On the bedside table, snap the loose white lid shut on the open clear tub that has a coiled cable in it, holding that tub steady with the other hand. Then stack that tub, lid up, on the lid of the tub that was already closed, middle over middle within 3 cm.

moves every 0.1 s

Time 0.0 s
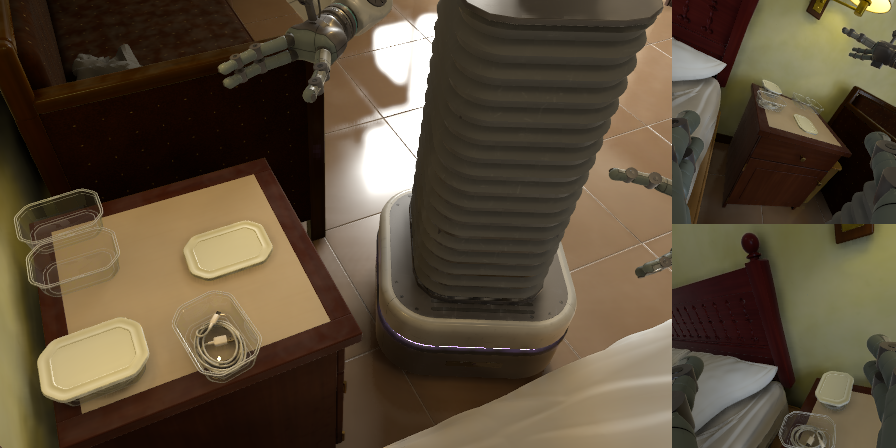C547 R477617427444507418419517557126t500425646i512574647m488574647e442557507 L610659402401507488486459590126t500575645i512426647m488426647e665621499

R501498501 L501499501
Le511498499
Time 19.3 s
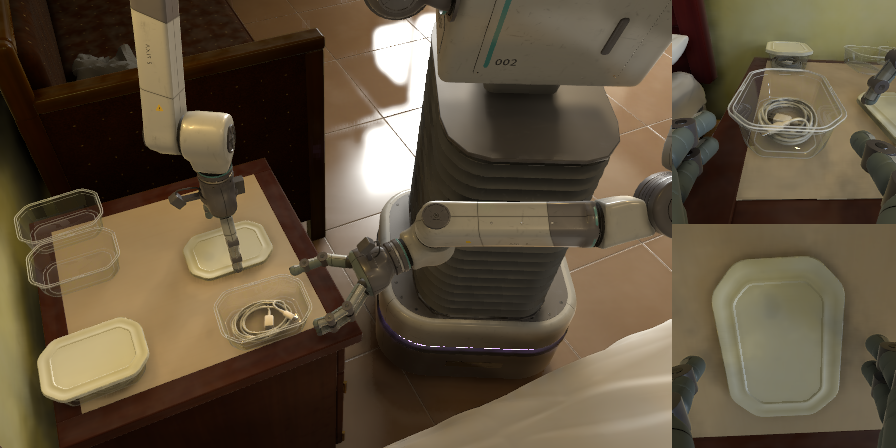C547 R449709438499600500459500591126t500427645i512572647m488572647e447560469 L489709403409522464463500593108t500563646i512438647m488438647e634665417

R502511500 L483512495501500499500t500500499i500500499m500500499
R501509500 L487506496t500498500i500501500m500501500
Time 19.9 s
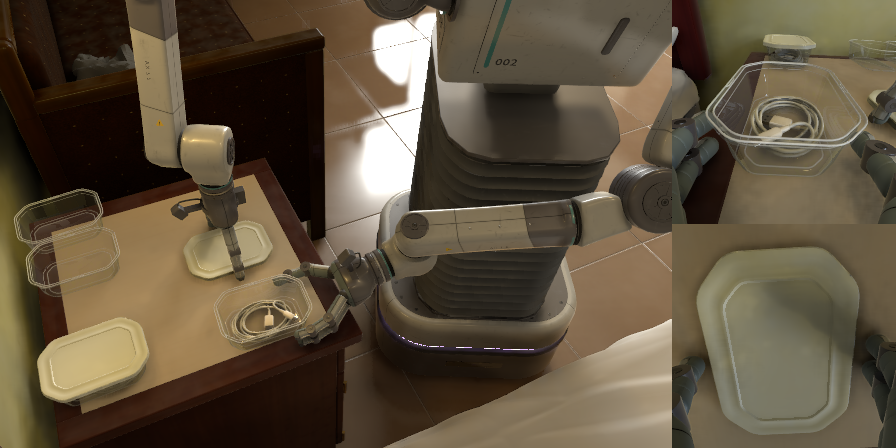C547 R449714438500600500459500591126t500426645i512573647m488572647e445567468 L482712401410523464463500593107t500563646i512438647m488438647e625665421

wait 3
Ri500499500
L501497501
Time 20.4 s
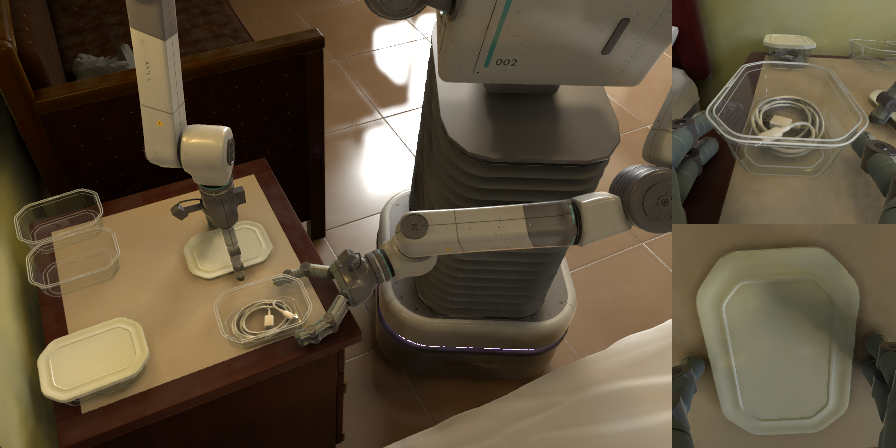C547 R449714438500600500459499591126t500426645i512573647m488572647e445567468 L482712401410523464463500593108t500563646i512438647m488438647e625664421

Rt500501501
L501497501
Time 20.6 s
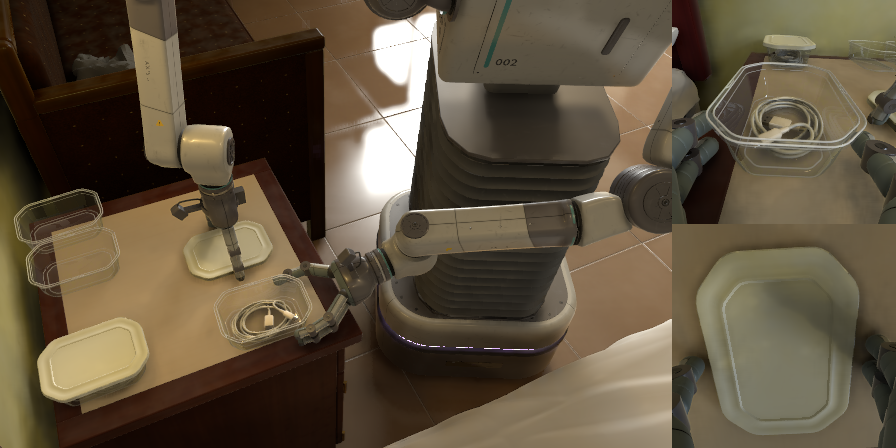C547 R449714438500600500459499591126t500426645i512572646m488572647e445567468 L482712401410523464463500593108t500563646i512438647m488438647e625664421

hold
Rm500500499
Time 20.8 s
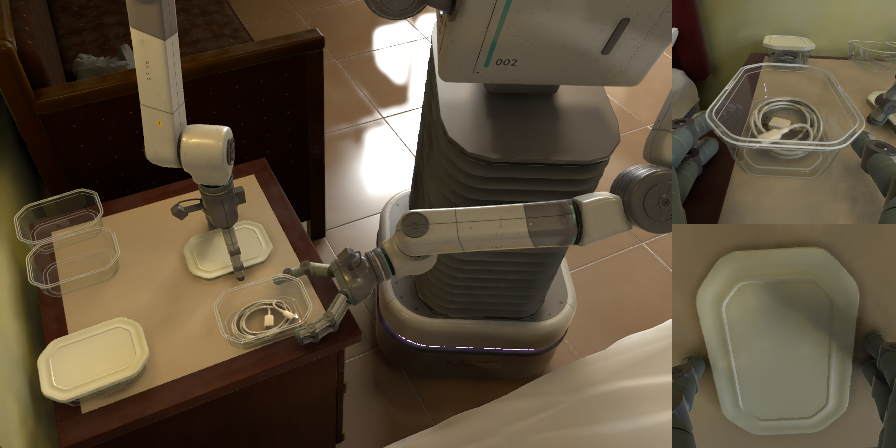C547 R449714438500600500459500591126t500426646i512572646m488572647e445567468 L482712401410523464463500593108t500563646i512438647m488438647e625664420

Rt500503500i500497500m500498499 Lt500497500i500502500m500502500
Rt500505500i500494500m500495500 L501499500t500495500i500505500m500505500
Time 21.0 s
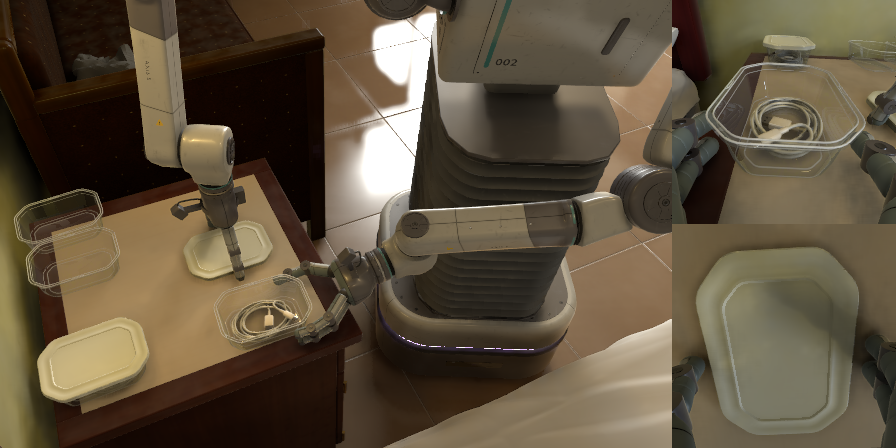C547 R449714438500600500459500591126t500426645i512571646m488571646e445567468 L482712401410523464463500593105t500562646i512439647m488439647e625664420

R501501500m500494500 L501500500
Rt500506501i500493501m500493501 Lt500497500i500505500m500505500
